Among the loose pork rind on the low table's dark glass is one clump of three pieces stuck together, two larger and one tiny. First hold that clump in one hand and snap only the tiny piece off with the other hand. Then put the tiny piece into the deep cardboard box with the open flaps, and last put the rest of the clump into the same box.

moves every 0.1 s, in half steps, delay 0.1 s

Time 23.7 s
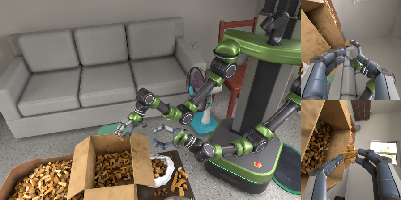C537 R452703446435530430481405477028t500475645i512524647m488516646e540728512 L496693433402510518497407538029t500524645i512478646m488478646e627727452

hold
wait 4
L501496499
hold
hold
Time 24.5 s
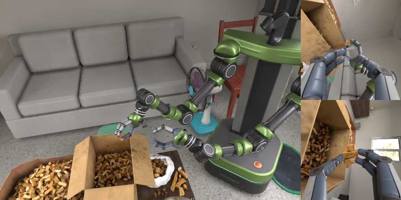C537 R452703446434530432478405479028t500475645i512524647m488516646e539728511 L496693433402510518497407538029t500524645i512478646m488478646e627726452

hold
R502496496492510491500 L499498501
R502492490485520481500 L497498503500498500500
R502490485481528474500 L496500504
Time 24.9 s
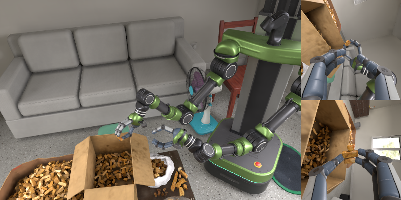C537 R451703445432530433475405482028t500475645i512524647m488516646e539728511 L496693433402510518497408538029t500524645i512478646m488478646e626726452

R505490485481530471500 L497500503503498500500
R506492486480530470500 L497500503503498500500
R506492486480530470500i500495498 L497500503
R506492486480530470500 L498500504500498500500
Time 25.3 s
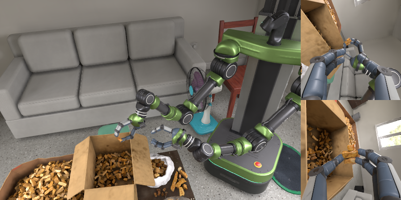C537 R452701443427535442457410500028t500475645i512524647m488516646e539725508 L495694433402510517496407537029t500524645i512478646m488478646e626726452

R508492488481530471500 L498498504500496500500
R510494490481530471500 L498498504
R510492493481528471500 L497498503
R512494492483528470500 L497500503501498501500
